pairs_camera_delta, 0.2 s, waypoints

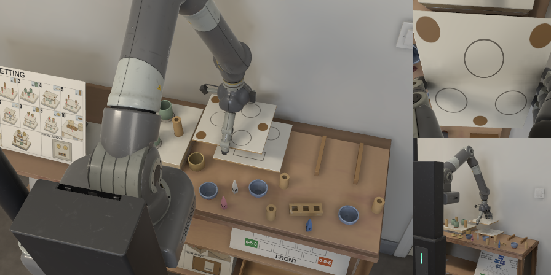R 90 -44 1530, 8 63 77, 31 -75 58, 152, tips 0 -111 163, 30 111 165, 0 111 165, -30 111 164. Camera 1302, -7 -63 -77

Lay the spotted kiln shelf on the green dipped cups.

position x=-49 y=-11 z=+5 rotation rx=-0.1 ry=-0.2 rz=+0.0 thumb thumb_x=+0 thumb_y=+19 thumb_z=+10 index index_x=+0 index_y=-12 index_z=+7 middle middle_x=+0 middle_y=-10 middle_z=+6 ring ring_x=+0 ring_y=-10 ring_z=+6
